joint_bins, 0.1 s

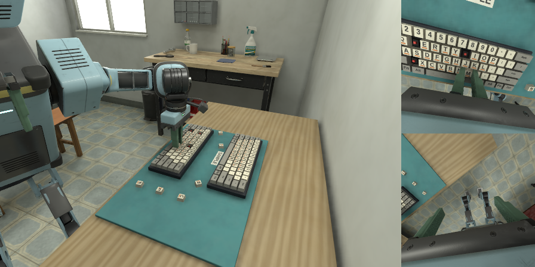R joints 146 8 -74 99 -63 104 -82, 365 26 263, 0 0 -100, 0 -100 0, 110. L joints -6 74 50 132 88 -106 54, 319 451 50, 0 0 -100, 39 -92 0, 15. Torso joints 329. Base. Camera 812 57 441, -61 62 -50, 71 71 2

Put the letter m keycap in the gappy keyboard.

128 128 128 128 128 128 128 255 128 128 128 128 128 128 128 70 128 128 128 128
